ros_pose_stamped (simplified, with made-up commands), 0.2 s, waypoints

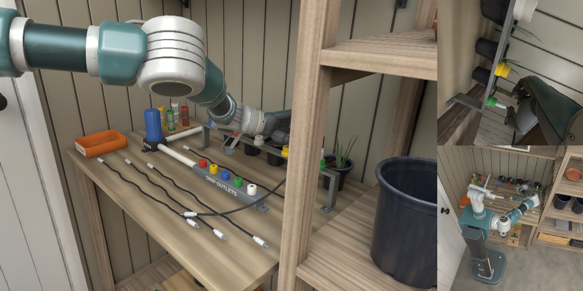R 744 -326 149, 30 -90 -33, 95 32 0, 9, tips 13 32 105, 18 67 108, 6 44 65, -10 41 57, -22 41 51. Base. Camera 112 -748 480, 57 71 -41, 78 -63 -2
pose: {position: {x: 0.7435, y: -0.3256, z: 0.1494}, orientation: {x: 0.476, y: 0.661, z: -0.340, w: 0.470}}
gripper: {position: 0.0089}
thumb: {thumb_x: 0.0128, thumb_y: 0.0318, thumb_z: 0.1050}
index: {index_x: 0.0176, index_y: 0.0669, index_z: 0.1082}
middle: {middle_x: 0.0062, middle_y: 0.0445, middle_z: 0.0651}
ring: {ring_x: -0.0102, ring_y: 0.0413, ring_z: 0.0570}
little: {little_x: -0.0223, little_y: 0.0408, little_z: 0.0515}
base: {forward: 0.0000, left: 0.0000, turn_left: 0.000}

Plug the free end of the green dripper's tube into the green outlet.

pose: {position: {x: 0.7073, y: -0.2954, z: 0.1538}, orientation: {x: 0.492, y: 0.713, z: -0.282, w: 0.412}}
gripper: {position: 0.0297}
thumb: {thumb_x: 0.0148, thumb_y: 0.0158, thumb_z: 0.1090}
index: {index_x: 0.0156, index_y: 0.0829, index_z: 0.1151}
middle: {middle_x: 0.0062, middle_y: 0.0435, middle_z: 0.0721}
ring: {ring_x: -0.0102, ring_y: 0.0404, ring_z: 0.0610}
little: {little_x: -0.0212, little_y: 0.0394, little_z: 0.0559}
